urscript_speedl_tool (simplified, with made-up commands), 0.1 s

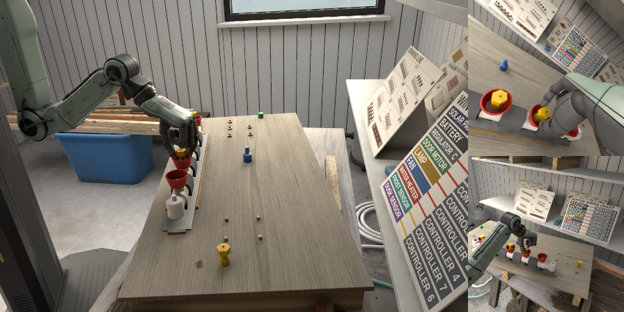R -174 415 901, 0 100 0, 97 0 -25, 14, tips 11 32 149, 28 78 150, 8 54 84, -14 50 74. Base. Camera 1264, -3 44 90, 100 7 0

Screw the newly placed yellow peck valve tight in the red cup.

speedl(in_tool([0.000, 0.000, 0.000, 0.00, 0.00, 0.00]), a=5)
rq_move(251)
set_thumb([-0.009, 0.024, 0.002])
set_index([0.005, -0.020, 0.002])
set_middle([0.000, 0.000, 0.000])
set_ring([0.000, 0.000, 0.000])
set_base([0.000, 0.000, 0.00])
